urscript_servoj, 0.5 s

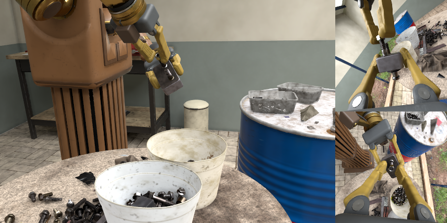R joints 134 -2 -50 115 71 -85 17, 393 -332 255, 20 65 -74, 96 -27 2, 23. L joints 37 -10 114 88 19 26 -18, 407 -309 204, 36 -93 -10, -84 -28 -48, 45. Torso joints 518. Camera 586 -950 341, -26 91 -32, 97 26 -3
servoj([2.3441, -0.0418, -0.8643, 2.0070, 1.2321, -1.4890, 0.2920]) # right
rq_move(196) # right
servoj([0.6381, -0.1704, 1.9971, 1.5370, 0.3248, 0.4564, -0.3085]) # left
rq_move(140) # left
set_torso([0.518])

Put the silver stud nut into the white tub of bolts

servoj([2.2466, -0.1197, -0.9602, 2.0146, 1.3137, -1.6135, 1.5595]) # right
servoj([0.6377, -0.1694, 1.9975, 1.5419, 0.3239, 0.4580, -0.3084]) # left
rq_move(171) # left
